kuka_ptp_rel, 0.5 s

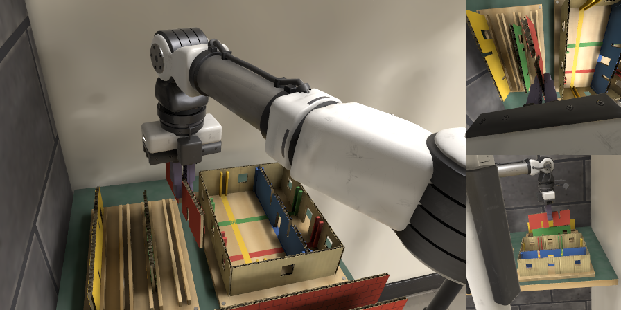R joints -59 96 89 102 -95 -90 11, 745 69 150, 1 0 -100, -81 -59 -1, 6. Torso joints 613. Base. Camera 595 505 521, 13 -83 -55, -98 -20 6

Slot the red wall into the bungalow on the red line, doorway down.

PTP_REL {A1 -7.98, A2 1.95, A3 -0.37, A4 16.44, A5 -2.03, A6 1.51, A7 -50.10}
GRIP(0.0)
SET_torso({t1 1.0})
